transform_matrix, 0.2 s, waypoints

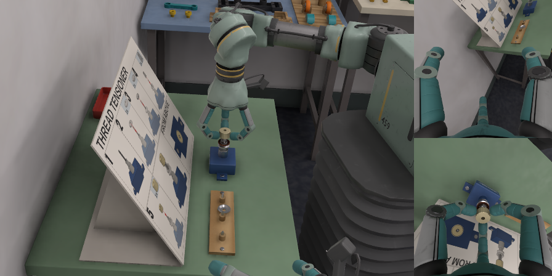R 438 -128 85, 0 1 -100, 20 98 1, 27, tips 0 -21 132, 19 11 132, -19 11 133. L 514 415 207, 45 -77 -44, -85 -52 4, 142, tips 0 82 147, 71 -41 147, -71 -41 147. Base. Camera 679 816 742, -17 -81 -56, -98 17 5
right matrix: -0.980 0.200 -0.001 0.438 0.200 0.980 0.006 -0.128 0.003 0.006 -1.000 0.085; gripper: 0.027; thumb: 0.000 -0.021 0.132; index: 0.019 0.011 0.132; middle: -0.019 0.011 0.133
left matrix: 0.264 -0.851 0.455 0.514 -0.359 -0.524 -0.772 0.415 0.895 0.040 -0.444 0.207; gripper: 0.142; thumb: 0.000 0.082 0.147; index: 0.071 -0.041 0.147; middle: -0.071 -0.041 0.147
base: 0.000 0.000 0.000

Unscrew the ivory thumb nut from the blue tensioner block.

right matrix: -0.878 0.479 -0.001 0.438 0.479 0.878 0.006 -0.128 0.003 0.005 -1.000 0.084; gripper: 0.006; thumb: 0.000 -0.015 0.129; index: 0.009 0.005 0.127; middle: -0.009 0.005 0.127
left matrix: 0.263 -0.851 0.455 0.514 -0.360 -0.524 -0.772 0.415 0.895 0.039 -0.444 0.207
base: -0.001 0.000 -0.001
